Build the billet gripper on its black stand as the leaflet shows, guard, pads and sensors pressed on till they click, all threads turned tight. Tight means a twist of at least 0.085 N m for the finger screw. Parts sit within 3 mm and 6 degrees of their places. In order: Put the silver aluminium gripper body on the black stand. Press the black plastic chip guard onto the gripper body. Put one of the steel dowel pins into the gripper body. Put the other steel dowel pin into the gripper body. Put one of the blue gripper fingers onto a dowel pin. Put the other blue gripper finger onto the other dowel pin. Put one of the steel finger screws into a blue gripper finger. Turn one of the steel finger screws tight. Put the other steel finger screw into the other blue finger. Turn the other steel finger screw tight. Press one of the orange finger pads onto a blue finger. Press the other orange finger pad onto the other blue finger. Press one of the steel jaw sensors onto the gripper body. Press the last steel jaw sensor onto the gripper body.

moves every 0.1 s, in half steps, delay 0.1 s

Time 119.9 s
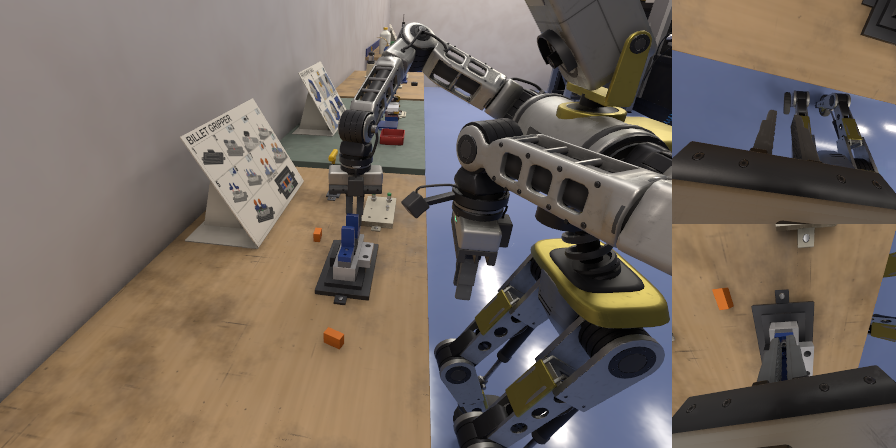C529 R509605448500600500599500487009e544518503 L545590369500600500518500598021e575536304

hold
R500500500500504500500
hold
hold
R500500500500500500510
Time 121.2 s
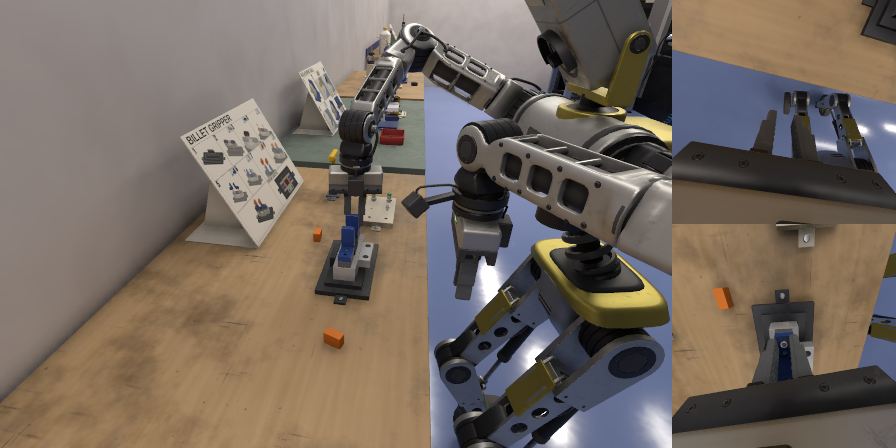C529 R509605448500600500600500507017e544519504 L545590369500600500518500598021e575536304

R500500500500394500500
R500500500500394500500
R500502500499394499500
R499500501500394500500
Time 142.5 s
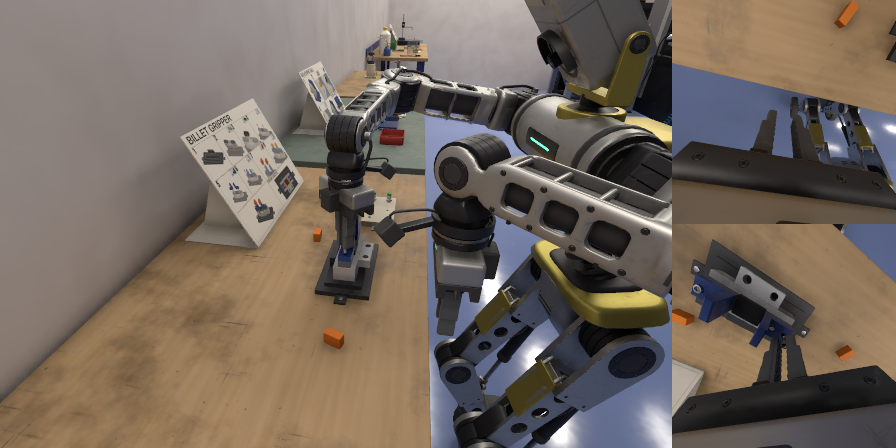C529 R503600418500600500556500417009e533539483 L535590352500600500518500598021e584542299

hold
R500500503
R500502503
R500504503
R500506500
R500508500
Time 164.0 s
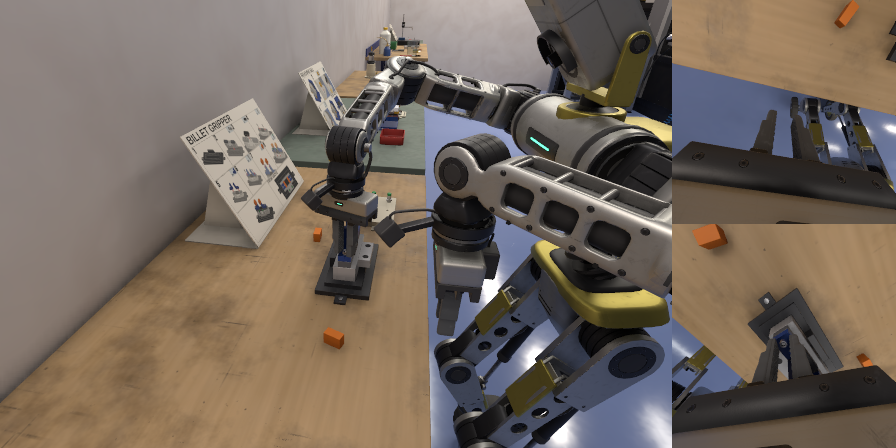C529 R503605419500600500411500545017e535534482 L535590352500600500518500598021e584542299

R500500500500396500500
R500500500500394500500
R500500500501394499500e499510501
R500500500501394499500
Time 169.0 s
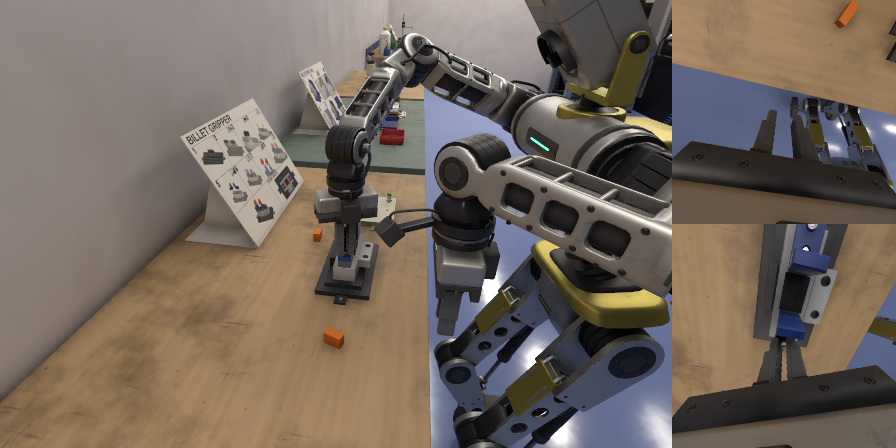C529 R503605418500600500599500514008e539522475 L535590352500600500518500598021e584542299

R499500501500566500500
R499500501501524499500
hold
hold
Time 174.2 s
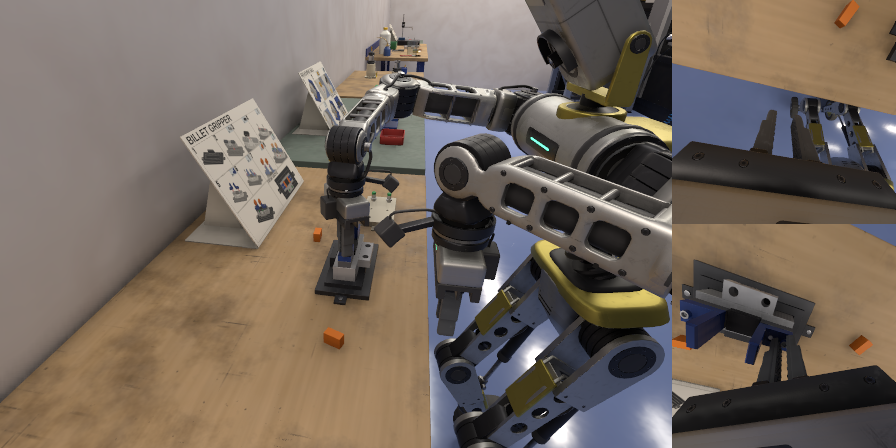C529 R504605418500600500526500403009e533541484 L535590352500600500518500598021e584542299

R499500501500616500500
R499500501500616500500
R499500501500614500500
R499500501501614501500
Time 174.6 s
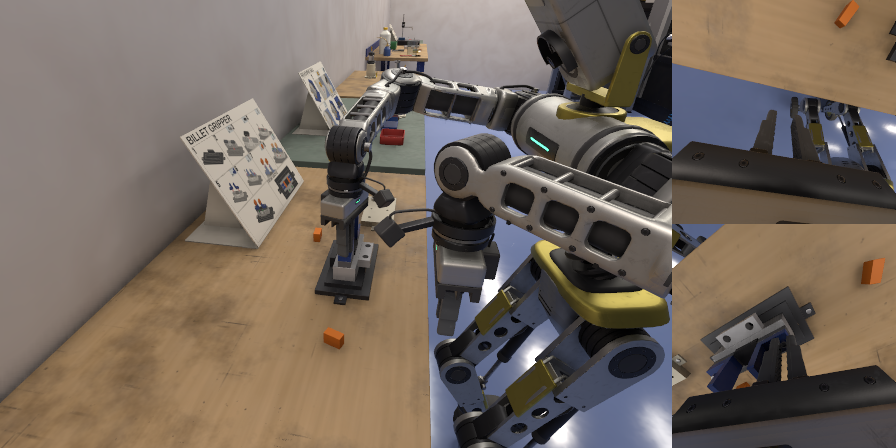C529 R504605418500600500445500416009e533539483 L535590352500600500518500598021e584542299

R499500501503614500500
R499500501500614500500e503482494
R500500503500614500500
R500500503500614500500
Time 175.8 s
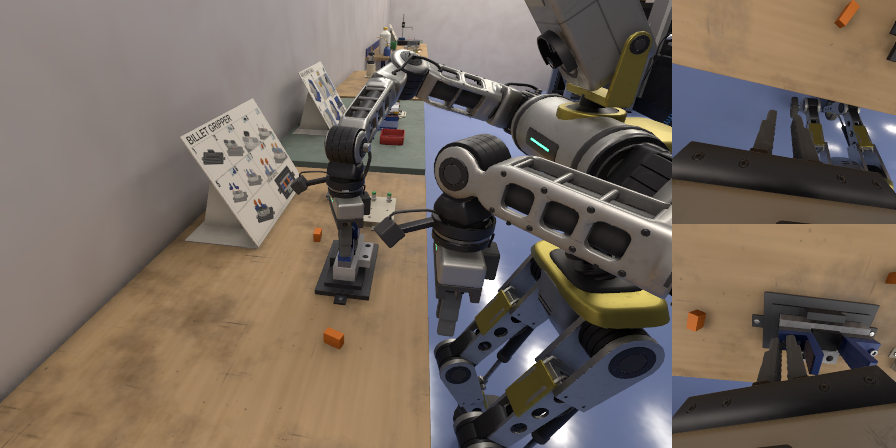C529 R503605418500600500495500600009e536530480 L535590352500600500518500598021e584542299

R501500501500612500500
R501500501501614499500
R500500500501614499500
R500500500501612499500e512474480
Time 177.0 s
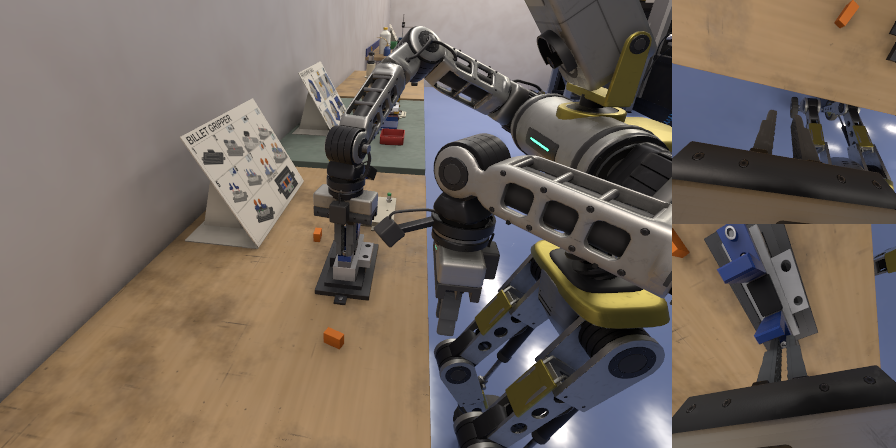C529 R503605418500600500594500465009e540519472 L535590352500600500518500598021e584542299

R499500501500500500508
R500500500500492500500
R500500500500456500500
R500500500500418500500
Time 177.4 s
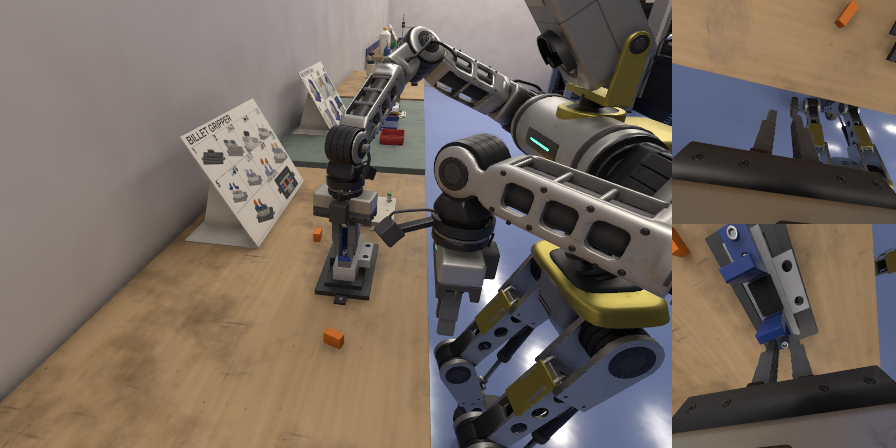C529 R503605419500600500594500467017e540519473 L535590352500600500518500598021e584542299

R500500500500398500500
R501500499500394500500
R500500500500394500500
R500500500500394500500
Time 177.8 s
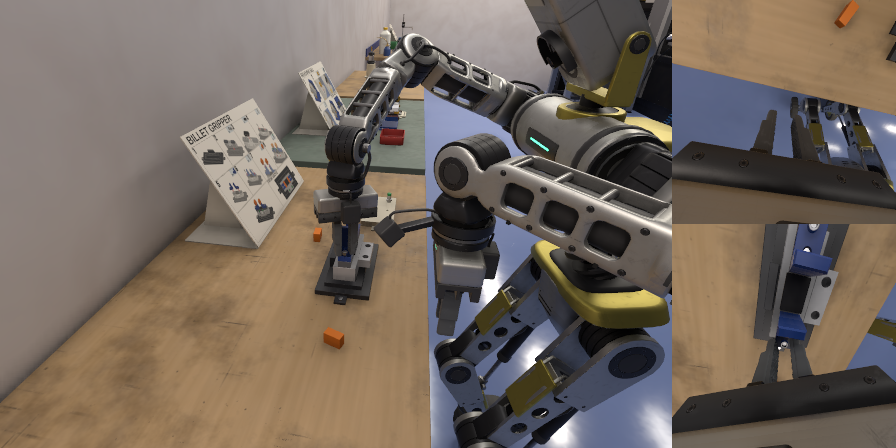C529 R503605419500600500594500534017e538523476 L535590352500600500518500598021e584542299

R500500500500394500500
R500500500500394500500
R500502500500394500500
R499500501500396500500
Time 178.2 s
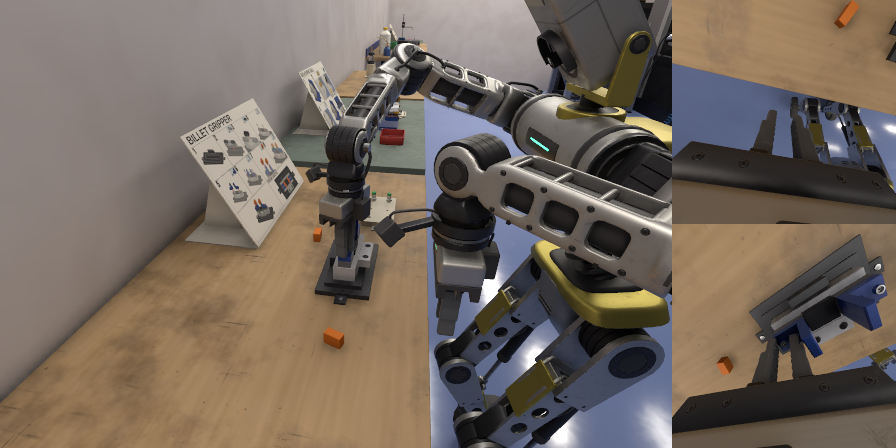C529 R503605419500600500543500590017e536528479 L535590352500600500518500598021e584542299

R500500500500396500500
R500500500500394500500
R500500500500394500500
R500500500500394500500e497510503
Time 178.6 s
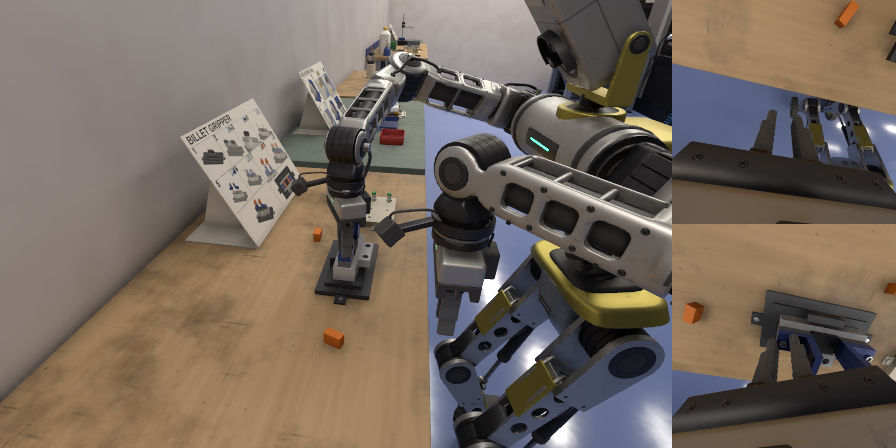C529 R503605419500600500467500594017e535532481 L535590352500600500518500598021e584542299

R500500500500394500500
R500500500500394500500
R500500500500394500500
R500500500500394500500
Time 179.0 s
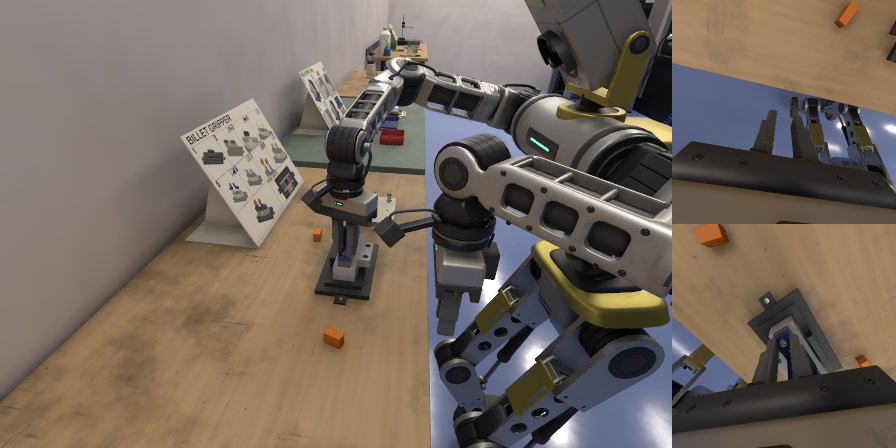C529 R503605419500600500410500543017e534534482 L535590352500600500518500598021e584542299

R500500500500394500500
R500500500500394500500
R500500500500394500500
R500500500500394500500e499506501
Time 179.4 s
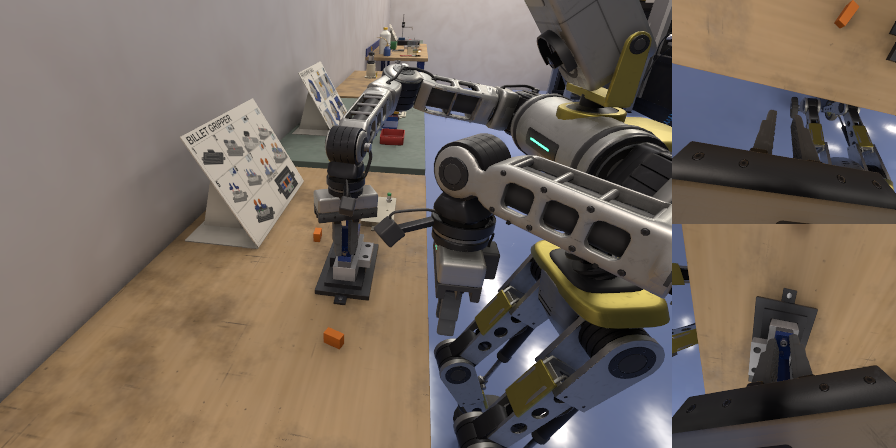C529 R503605419500600500406500467017e534538483 L535590352500600500518500598021e584542299

R500500500501394499500
R500500500501394499500
R500500500500396500500
R500500500499396499500
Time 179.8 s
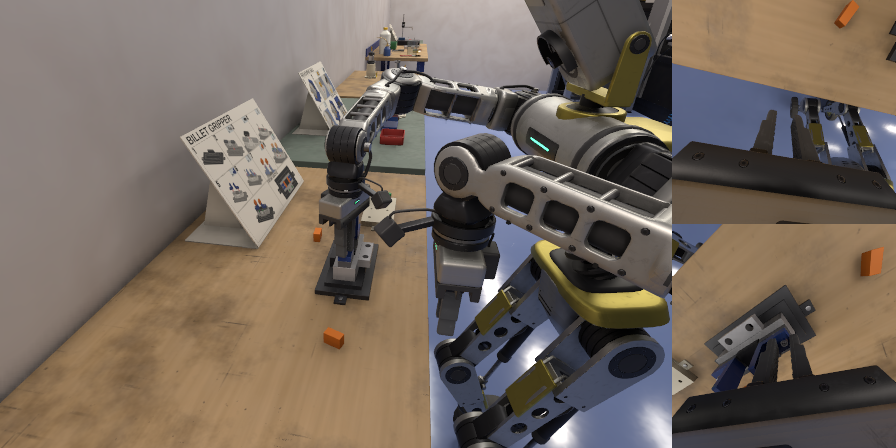C529 R503605419500600501456501410017e533539483 L535590352500600500518500598021e584542299

R500500500500394500500
R500500500500394500500
R500500500500394500500
R499500499500402500500e500502500
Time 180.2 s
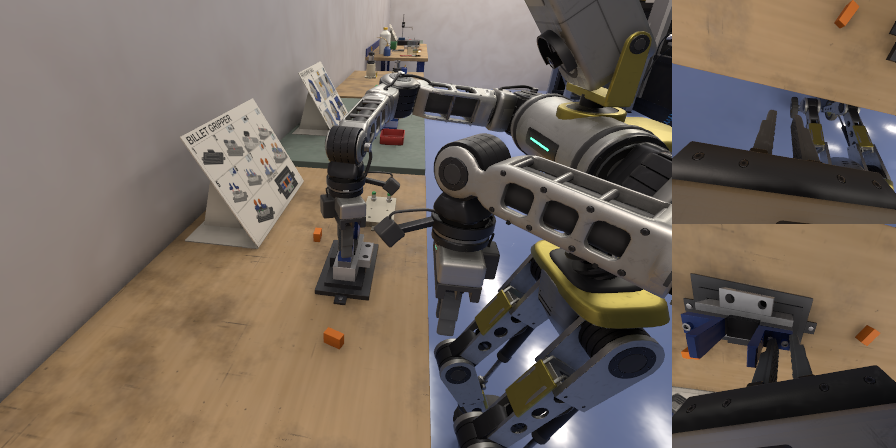C529 R503605419500600500532500405017e533542484 L535590352500600500518500598021e584542299

R500500500500438500500
R501500499500476500500
hold
R500500500500500500483
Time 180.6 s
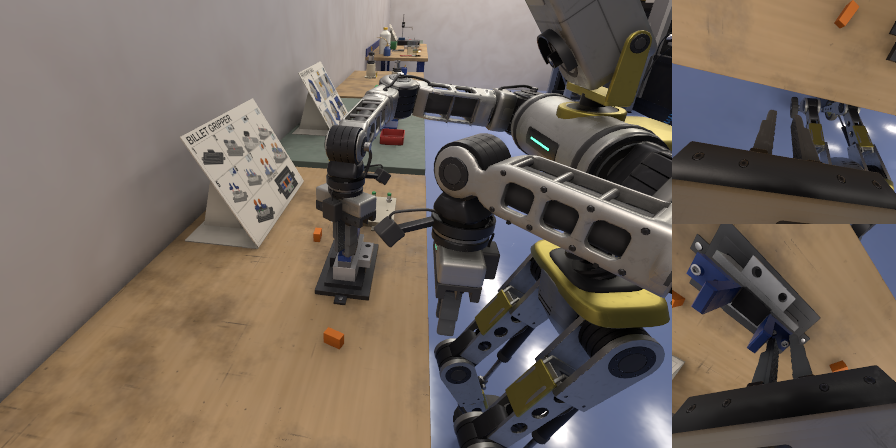C529 R503604419500600500572500431017e533542484 L535590352500600500518500598021e584542299

hold
hold
hold
R499500501500508500500
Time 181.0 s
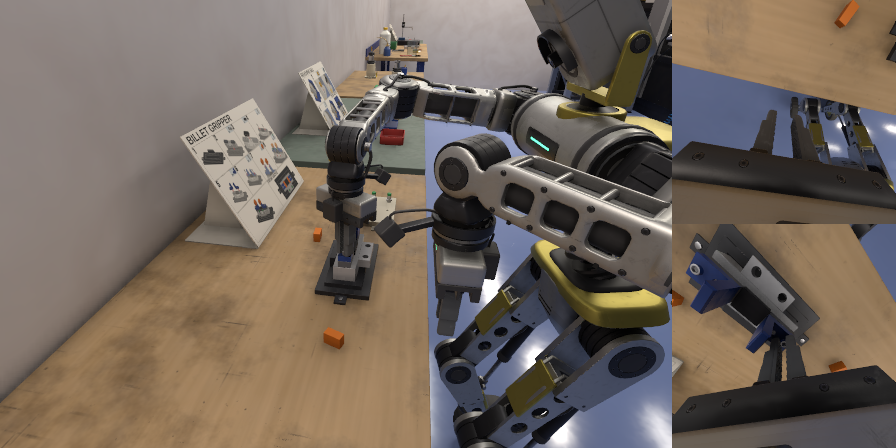C529 R503604418500600500572500431008e533542484 L535590352500600500518500598021e584542299

R499500501500546500500
R499500501500588500500
R499500501500610500500
R499500501500614500500
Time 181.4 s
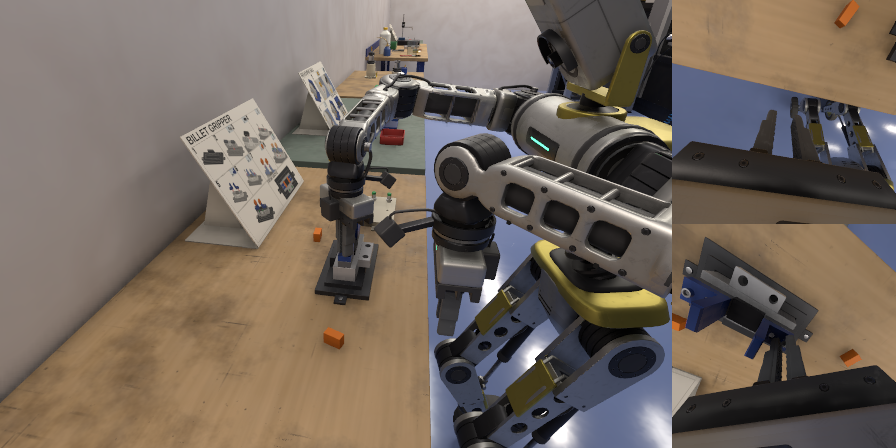C529 R503605418500600500546500411008e533542484 L535590352500600500518500598021e584542299

R499500501500614500500e502486496
R499500501500616500500
R499500501501616499500
R499500501501614499500
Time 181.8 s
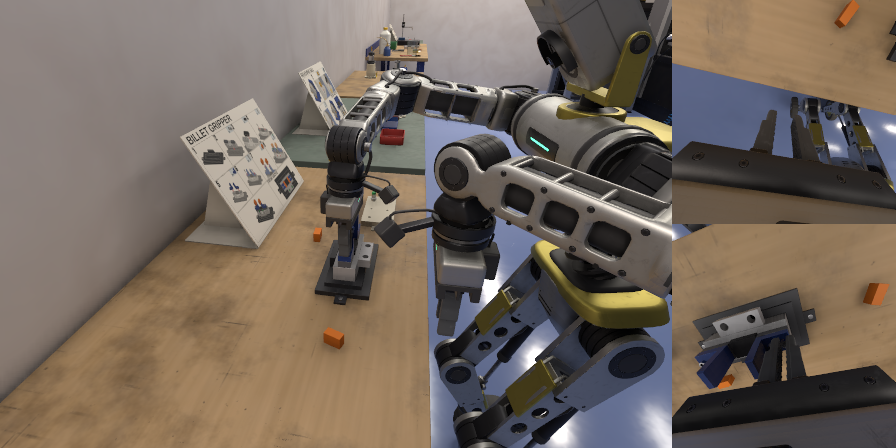C529 R503605418500600500465500406008e533540484 L535590352500600500518500598021e584542299

R499500501501614501500
R499500501501614501500
R499500501501614501500e503482494
R499500501501612501500
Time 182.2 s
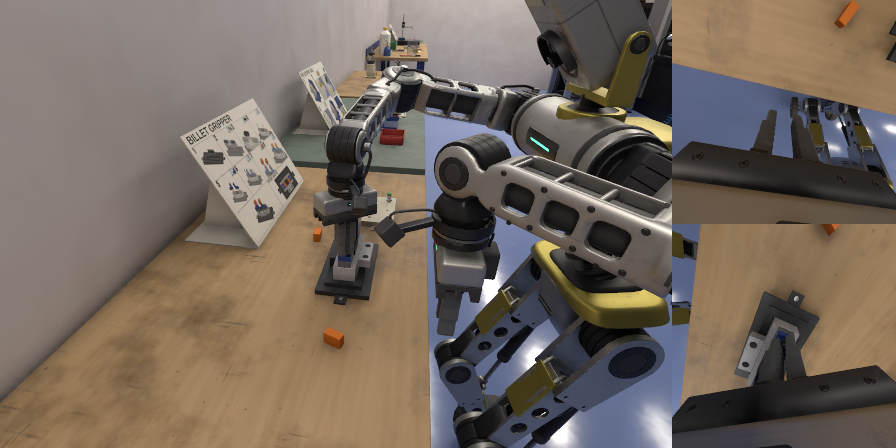C529 R503605418500600500407500464008e534538483 L535590352500600500518500598021e584542299

R499500501501612501500
R499500501500614500500
R499500501500614500500
R500500503500614500500e504480493
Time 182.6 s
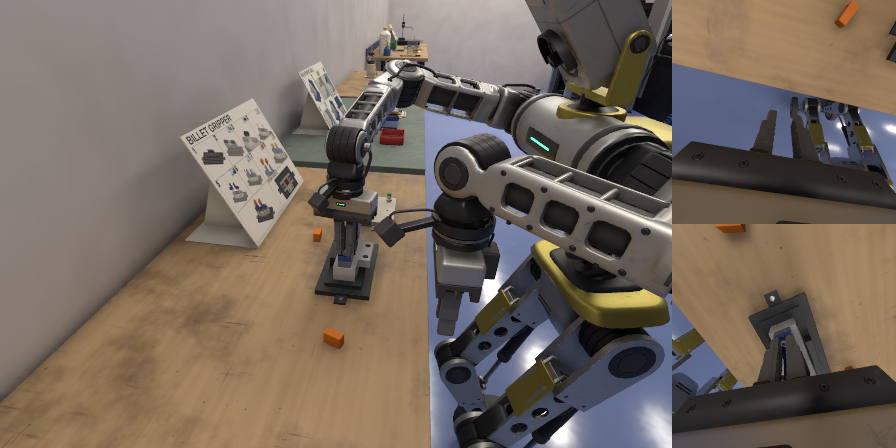C529 R503605418500600500411500545008e534535482 L535590352500600500518500598021e584542299

R499500501501614501500
R499500501503614500500
R499500501500616500500
R500500500500616500500
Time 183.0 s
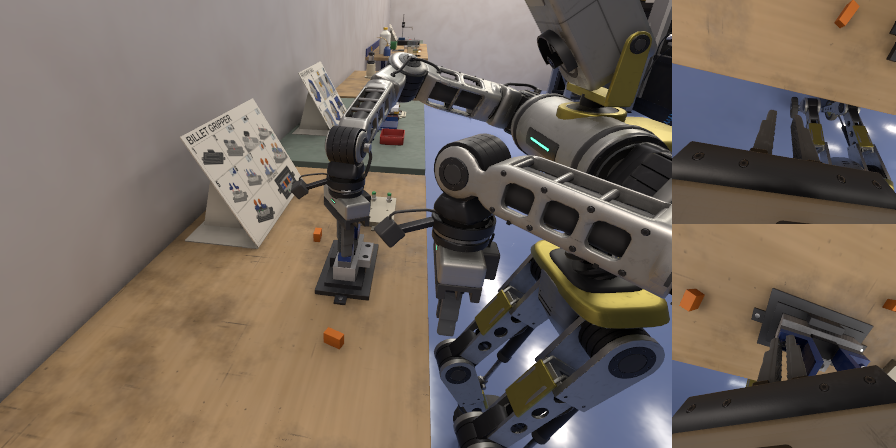C529 R503605418500600500473500596009e535531480 L535590352500600500518500598021e584542299

R501500501500614500500
R501500501500614500500
R501500501500614500500e507476485
R500500500501614499500
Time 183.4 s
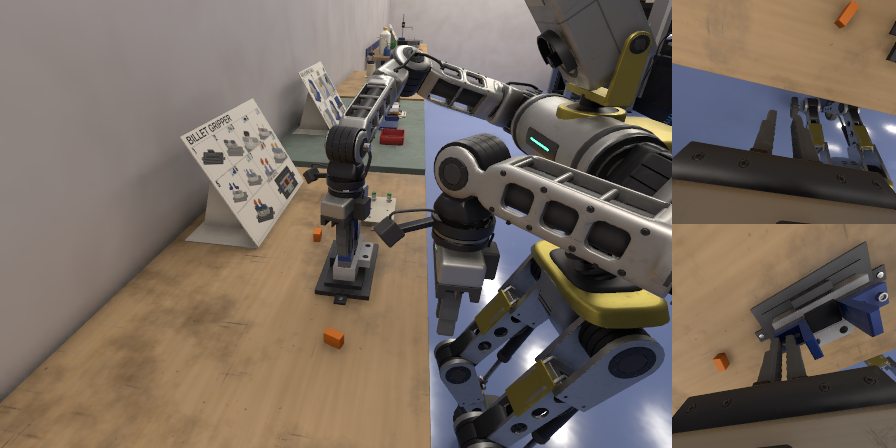C529 R503605418500600500554500584008e536528479 L535590352500600500518500598021e584542299

R500500500501614499500
R500500500500614500500
R500502500500614500500
R500502500500606500500
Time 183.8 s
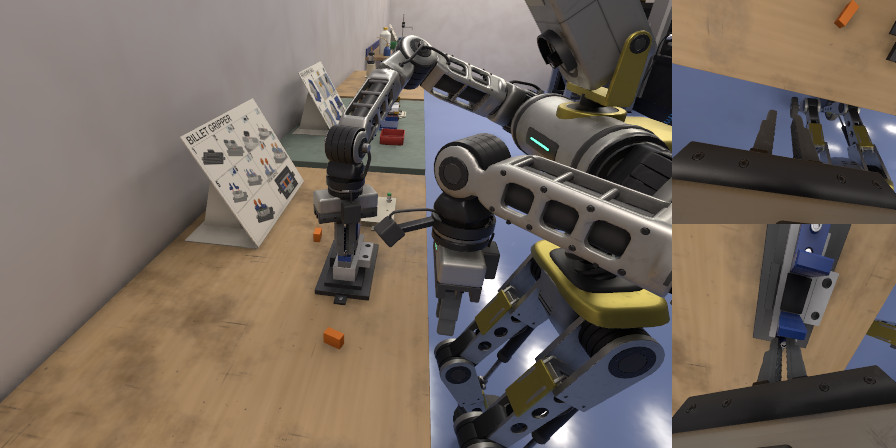C529 R503605419500600500599500516008e538523476 L535590352500600500518500598021e584542299

R500502500500570500500
hold
hold
hold
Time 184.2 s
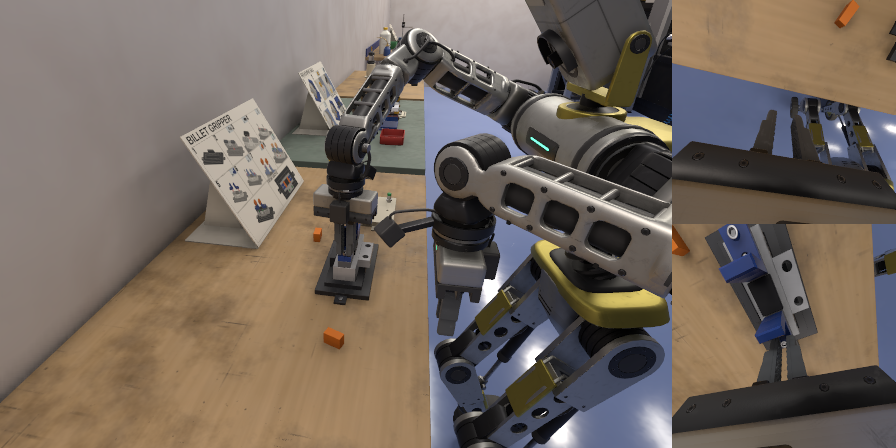C529 R503605419500600500594500466009e540520474 L535590352500600500518500598021e584542299

R500502500500500500510
hold
hold
hold
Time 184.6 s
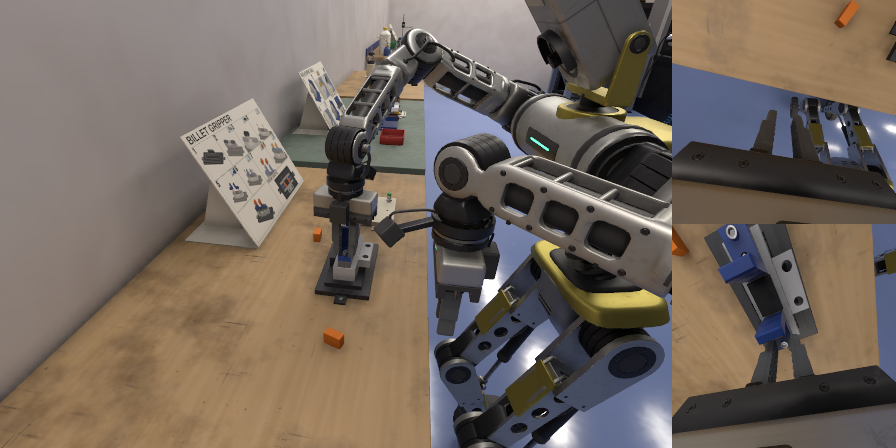C529 R503605419500600500594500466019e540520474 L535590352500600500518500598021e584542299

R500488500 L491504505500502500500
R500468500500498500500 L477508516500506500500
R504444507500492500500 L458516532500512500500e451478521
R512424522500484500500 L440526544500518500500e431470535
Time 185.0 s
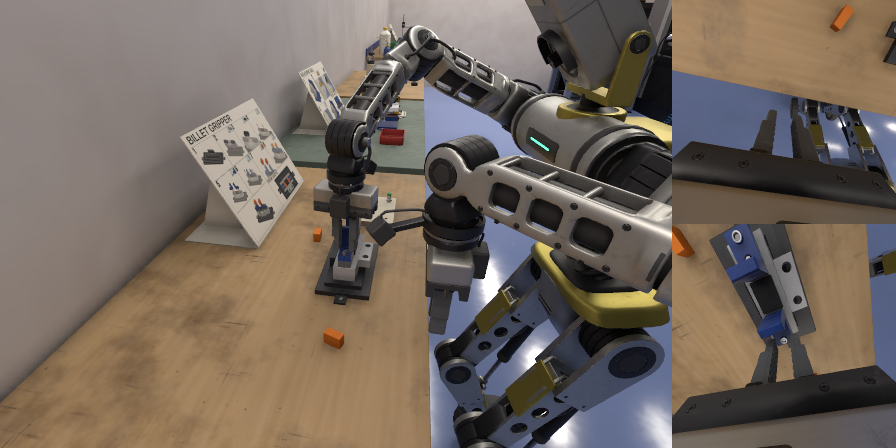C529 R504600419500600500594500467019e540519474 L531591354500600500521500598021e581541300

R526420539500480500500 L427532553500522500515e418476545
R538426555500478500500 L422536558500524500500
R546438569501476499500 L421540559501524501500
R552450578501476499500 L422544558500522503500
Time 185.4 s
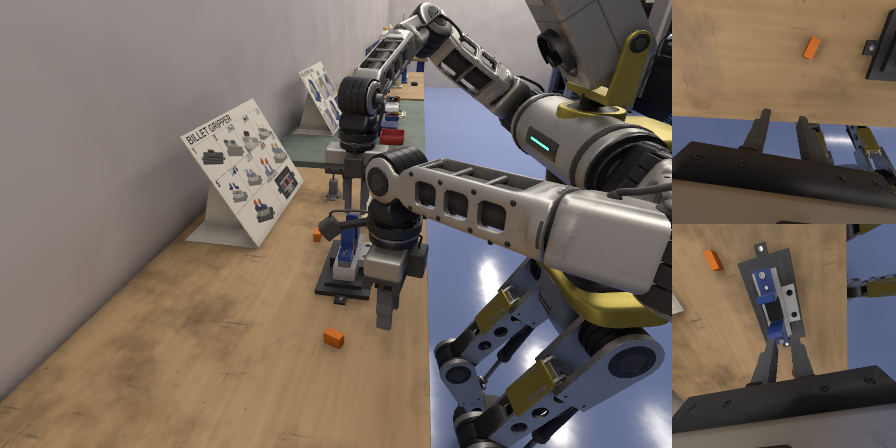C529 R510584428499600500598501482019e546509484 L516598365501600500537500593036e564537309

R556464585501476499500 L426548556500522503500
R557474586500476500500 L434552549501522501500
R559482588500476500500 L450552537501520501500
R560488589501476499500 L468544522501514501500
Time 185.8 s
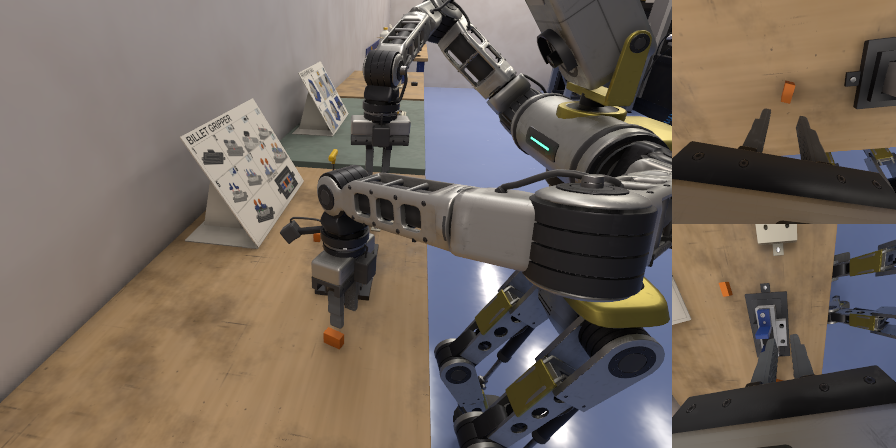C529 R521577446499600500600501500019e555503504 L501609376501600500551500586036e549539322

R561496591501476499500 L486530511501508501500
R561504591500476497500e563518589 L496514504
R560512589501476499500
R560520586501476499500e560554589
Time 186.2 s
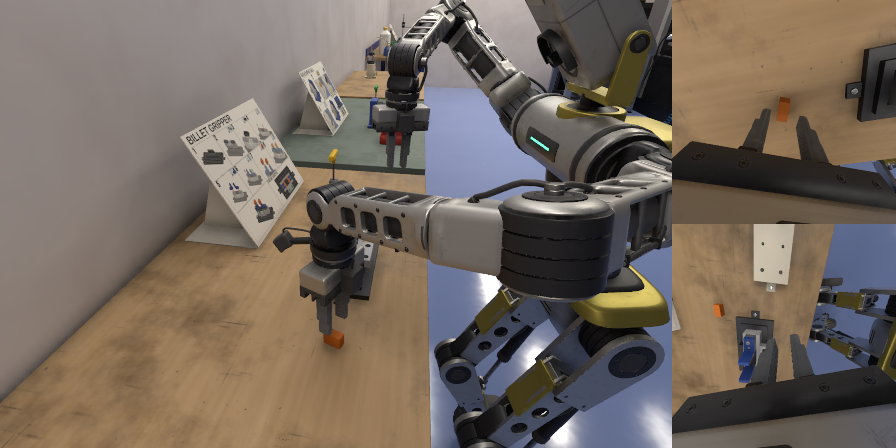C529 R534576465500600500598501517019e568504524 L498614378500600500556500583036e545543326

R556534582501478499500e552578589 Le500492503
R549548575501478499500e545592582
R537550556501482499500e533578557
R522546532501486499500e516554532
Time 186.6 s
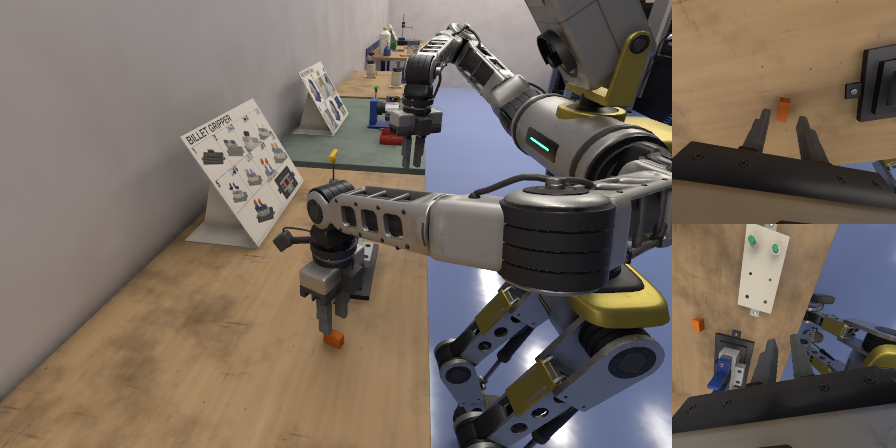C529 R545584481499600500594501533019e580519543 L498614378500600500556500583036e545542326

R510534513501492499500e504530513
hold
hold
R500500500
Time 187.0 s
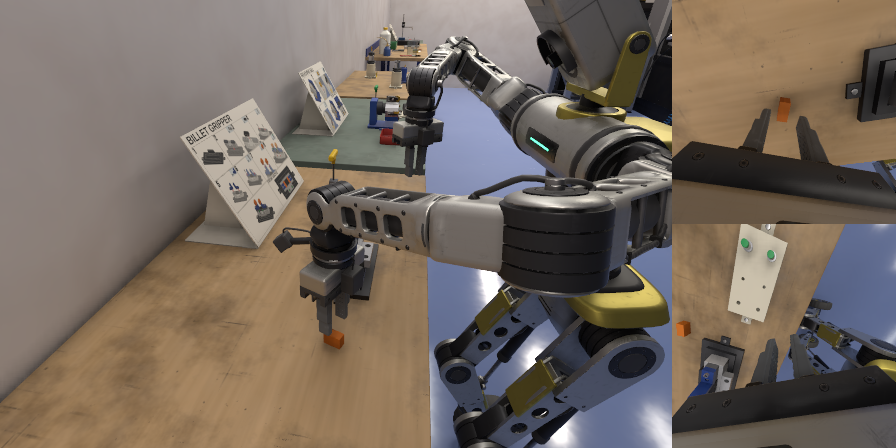C529 R547589484500600500592500538019e582527547 L498614378500600500556500583036e545542326

hold
L500510500
L500530500500496500500
L499542499500494500500
L499544499500494500500
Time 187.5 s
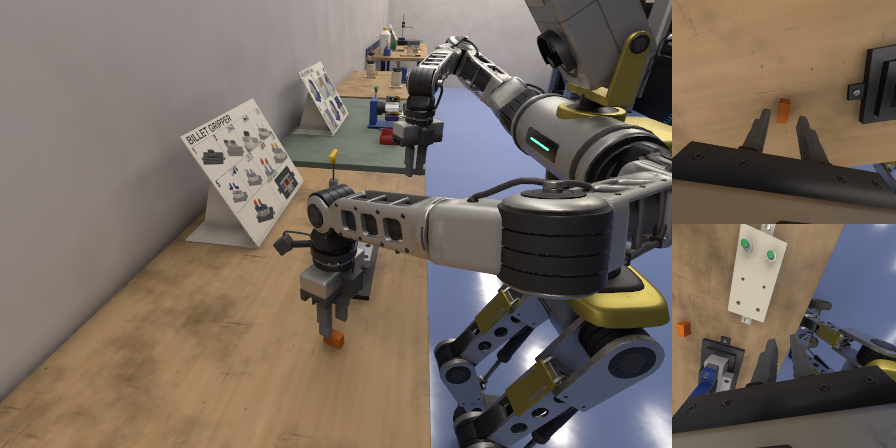C529 R547589484500600500593500538019e582527547 L498617378500600500555500584036e545543327

L501534499
L501516501500498500500
hold
hold
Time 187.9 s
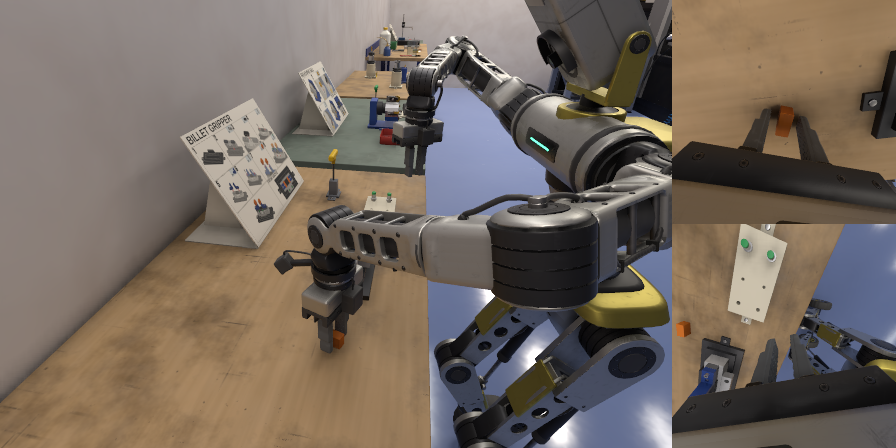C529 R547589484500600500593500538019e582527547 L498624378500600500552500585036e544546327

L500500500500500500464
hold
hold
hold
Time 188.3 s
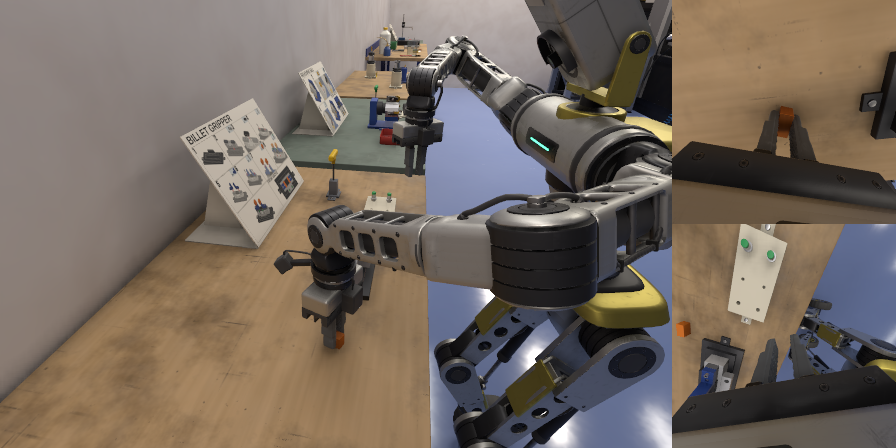C529 R547589484500600500593500538019e582527547 L498623378500600500552500585016e544546327

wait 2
L500478503500498500500
L501456510500494500500
L505438534500490500500
L510430557500486500500
